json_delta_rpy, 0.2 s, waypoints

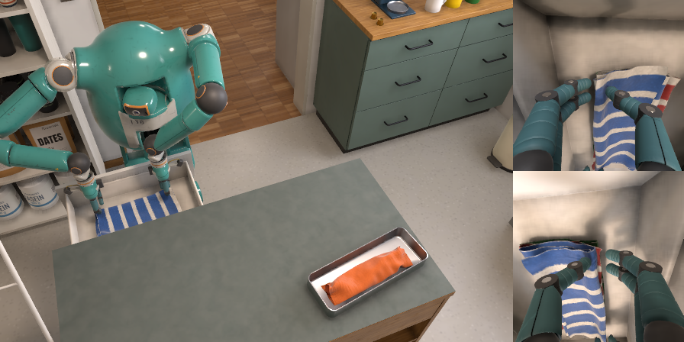R 269 -259 767, 1 0 -100, -100 2 -1, 21, tips 0 -19 146, 12 18 146, -12 18 146. L 270 -9 766, 1 1 -100, 100 -1 1, 20, tips 0 19 145, 12 -18 147, -12 -18 146. Base. Camera 1397 -40 2101, -62 22 -76, 34 94 -1

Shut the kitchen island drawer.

{"right": {"position": {"x": 0.0, "y": 0.0, "z": 5.0}, "grip": 0.17, "thumb": {"thumb_x": 0.0, "thumb_y": -0.3, "thumb_z": -0.7}, "index": {"index_x": 0.0, "index_y": 0.5, "index_z": 0.3}, "middle": {"middle_x": 0.0, "middle_y": 0.4, "middle_z": 0.3}}, "left": {"position": {"x": -0.1, "y": 0.0, "z": 5.0}, "rotation": {"roll": -0.2, "pitch": 0.7, "yaw": 0.0}, "thumb": {"thumb_x": 0.0, "thumb_y": 0.8, "thumb_z": 0.2}, "index": {"index_x": 0.0, "index_y": 0.3, "index_z": -0.4}, "middle": {"middle_x": 0.0, "middle_y": -0.4, "middle_z": 0.1}}, "base": {"forward": 0.0, "left": 0.1, "turn_left": 0.0}}
